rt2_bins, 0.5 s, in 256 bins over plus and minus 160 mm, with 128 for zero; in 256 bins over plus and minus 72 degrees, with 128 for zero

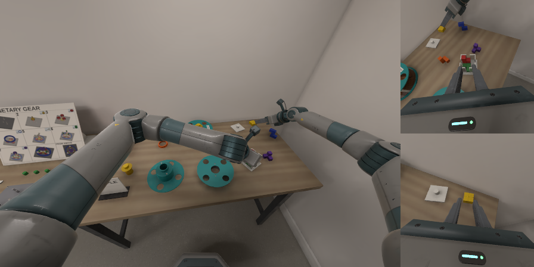R 875 -404 68, 69 29 -66, 39 -92 0, 36. L 535 -224 132, 50 -49 -71, -70 -71 -1, 30. Base. Head 0 41. Camera 141 -3 607, 75 0 -66, 0 -100 0

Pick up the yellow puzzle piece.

0 131 129 122 128 128 128 184 128 128 128 128 128 128 196 128 128 128 128 128
